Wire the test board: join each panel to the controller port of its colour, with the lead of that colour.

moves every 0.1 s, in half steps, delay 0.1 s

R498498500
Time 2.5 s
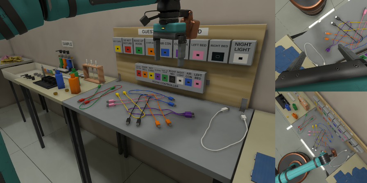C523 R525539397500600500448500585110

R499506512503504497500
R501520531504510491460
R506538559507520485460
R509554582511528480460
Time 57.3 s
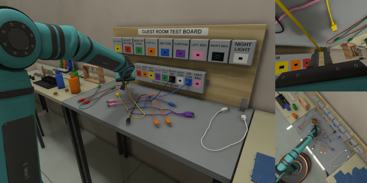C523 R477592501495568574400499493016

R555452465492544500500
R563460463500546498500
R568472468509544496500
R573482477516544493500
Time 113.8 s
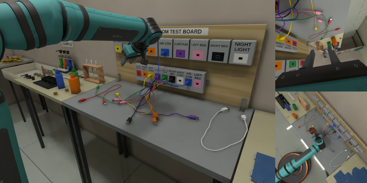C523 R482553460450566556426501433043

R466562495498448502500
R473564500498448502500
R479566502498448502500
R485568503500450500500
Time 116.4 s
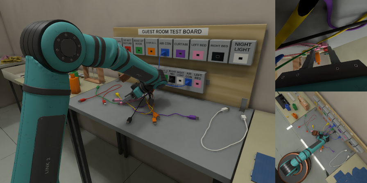C523 R475608468420555524472500404043

R479506491
R481502492
hold
R489500495
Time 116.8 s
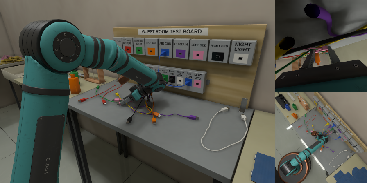C523 R473609467420555524472501404044

R491500496498498502460
R491502496498498502460
R493502496498498502462
hold
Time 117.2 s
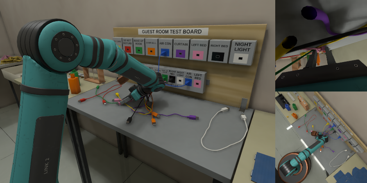C523 R472609467420555524472501404009

hold
R496502499500500500500
hold
hold
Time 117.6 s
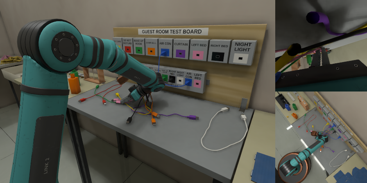C523 R472609467420555523472500404007

R496502499500500500520
hold
hold
hold
hold
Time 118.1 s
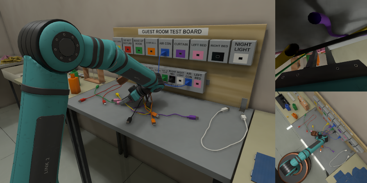C523 R471610467420555523472500404027

hold
hold
hold
R500498498500500500511
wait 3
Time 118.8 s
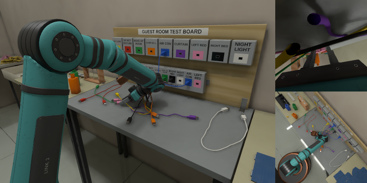C523 R471610467420555523472500404038

R496498499
R488498499
R481498502
R473498502
R472498504
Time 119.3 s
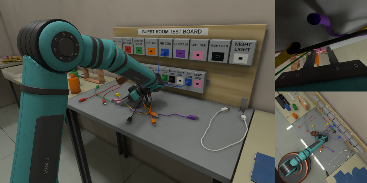C523 R470610467420555523472500404038

R477498503
R483498502
R488498499
hold
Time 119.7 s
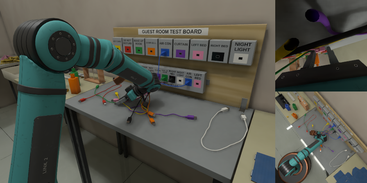C523 R466610468420555523472500404038

hold
hold
R498498500500500500462
hold
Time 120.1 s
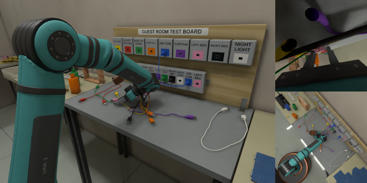C523 R466610468420555523472500404038

hold
hold
hold
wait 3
R500480498500502498500
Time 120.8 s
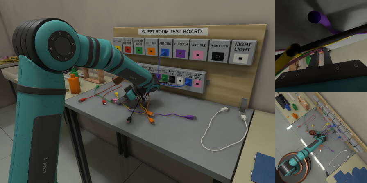C523 R466610468420555523472500404016

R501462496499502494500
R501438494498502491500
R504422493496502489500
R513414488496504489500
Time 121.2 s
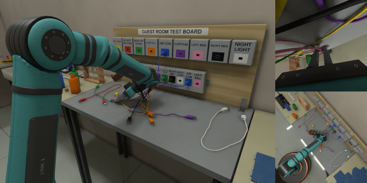C523 R466604468422558523471500404016

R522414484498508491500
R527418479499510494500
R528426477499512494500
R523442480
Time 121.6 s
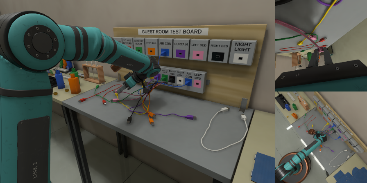C523 R469591466426562526467500405017

R516460485498506498500
R508478492
R503488495500502500500
R501492496
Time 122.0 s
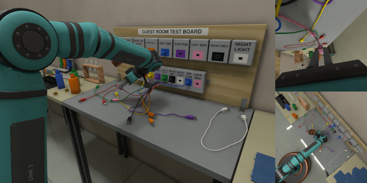C523 R472585464427563528464500407016

hold
hold
hold
R507476495500502500500
R518458492500506498500
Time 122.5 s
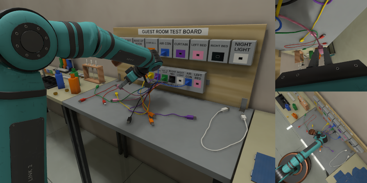C523 R472584464428563528464500407016

R531450490498518498500
R539456490499530496500
R545472491497542495500
R547484490497548493500
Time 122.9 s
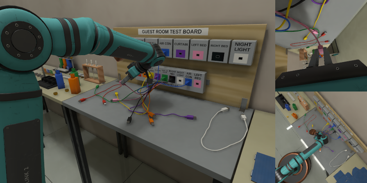C523 R478577463433565537451500413016

R549494490495550493500
R549500490495550493500
R549502490495550493500
R550506488495550493500
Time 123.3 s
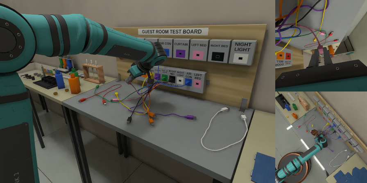C523 R486577462448568552429499429016

R547506490495550493500
R548508488495552495500
R548510488495552495500
R548510486493552496500
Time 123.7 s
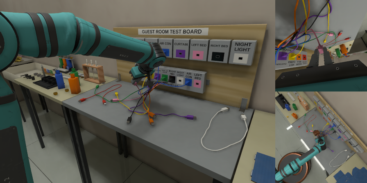C523 R493578460464571561414500449016

R548512486493550496500
R548512486493550496500
R548512486493550496500
R548510486493550496500
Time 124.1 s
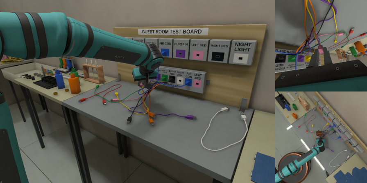C523 R501581459483574565403499475016

R549510484492550498500
R547512484494552499500
R547512482494552499500
R547510482494550499500
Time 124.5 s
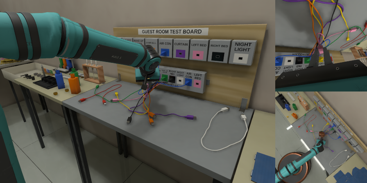C523 R509583456502576564400499504016

R547510482492550500500
R545510481492550500500
R545510481492550500500
R545510481494550501500
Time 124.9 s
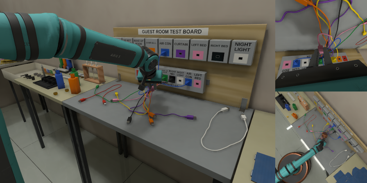C523 R517585454519579558405499531016

R545510481493552503500
R545512481493552503500
R544510479493552503500
R544512479495550503500
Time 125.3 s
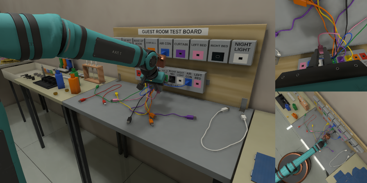C523 R525588451534582546420500560016

R544512479495550505500
R544512479495550505500
R542512478495552505500
R542512478495552505500
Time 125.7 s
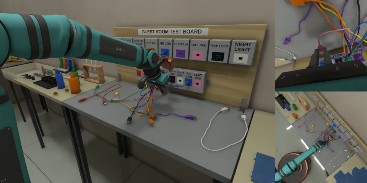C523 R531590448542584534437499578016

R540514478495552505500
R540514478497550505500
R538516478497550505500
R538516478496550507500
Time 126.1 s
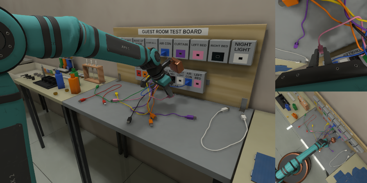C523 R539593444547587518465499594016

R535520479496550507500
R535522481498550508500
R533524481499550506500
R533530481499548506500
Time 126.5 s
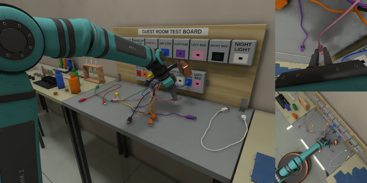C523 R545597441546589504493499600016

R535544481499540506500
R534556483499528504500
R528556486500516502500
R517544489
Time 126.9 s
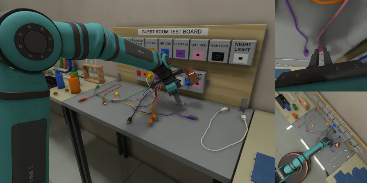C523 R550605439543590495511500599016

R508528493
R503514497
hold
R500500498
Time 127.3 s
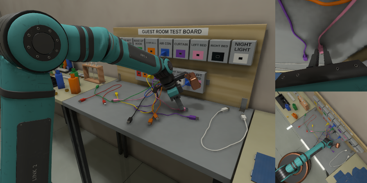C523 R551609438543590495512500599016

hold
hold
hold
R498498498500500500510
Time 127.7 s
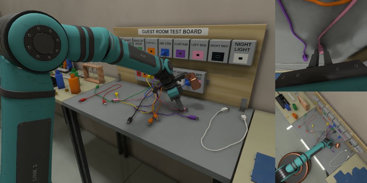C523 R551609438543590495512500599016

hold
hold
hold
hold
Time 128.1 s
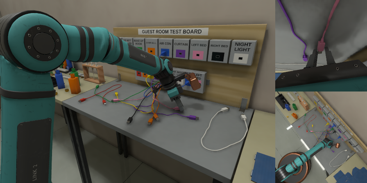C523 R551609438543590494512500599026

hold
hold
R499490496500502492508
R497482495498504483500
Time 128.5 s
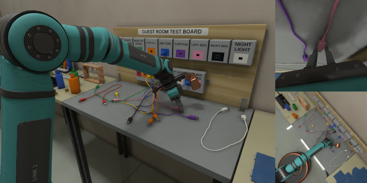C523 R551609438543590494512500599026

R492482498496510472500
R489484502494516464500
R487492505493520457500
R484494507491520455500
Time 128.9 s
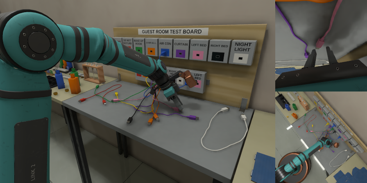C523 R550607439558580488520500598034

R484494507489520457500
R485494505490518461500
R489492506492514470500
R491494502495510478500
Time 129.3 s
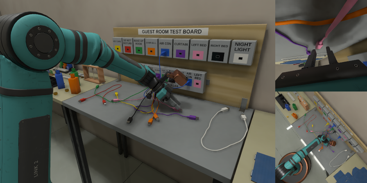C523 R548607440572566478529500596034

hold
hold
hold
hold
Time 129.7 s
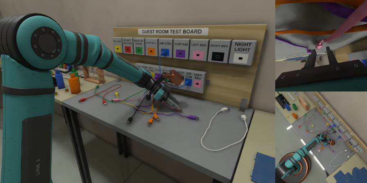C523 R547606440575561474532500595034

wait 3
R497500497497506495503
R493506496496510489500
R493512496495512487500
R495516497496512489500
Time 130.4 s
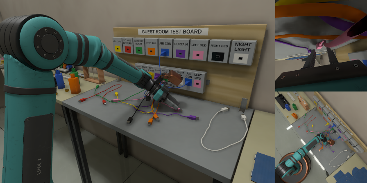C523 R546607440577557470536500593037

R497516495497508493500
R498514498
hold
R498502498
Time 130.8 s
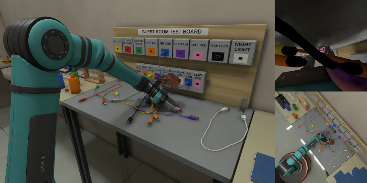C523 R546610440577554467539500592037

hold
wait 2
R501498496
R503496495500500500463
hold
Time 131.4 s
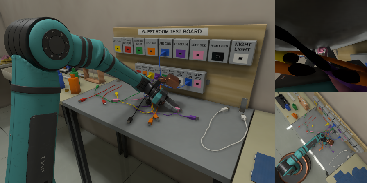C523 R546611440577554467539500592037

hold
hold
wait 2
R491488502502500502500
R483476504503498507500
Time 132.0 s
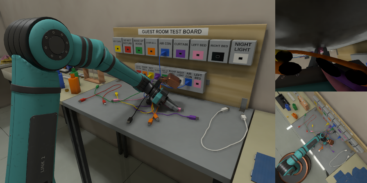C523 R546610439577554467539500592016

R478458507506496511500
R478446507505492513500
R486438507505488513500
R495432503506484511500
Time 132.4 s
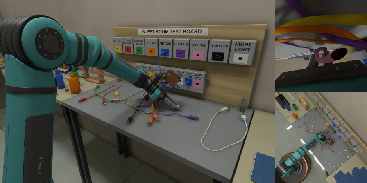C523 R543605441575559469538500593016

R506432499504480509500
R511438496503480505500
R511452494502482502500
R509468496
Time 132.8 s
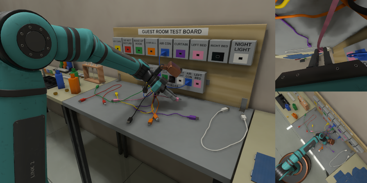C523 R543595441574563478528500596016

R507480497502492500500
hold
R500494498500498500500
hold
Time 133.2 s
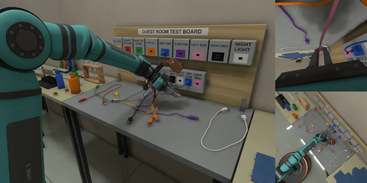C523 R545591441575564483523500597016

hold
R505484497500494500500
R511472496500486500500
R519464496500474498500
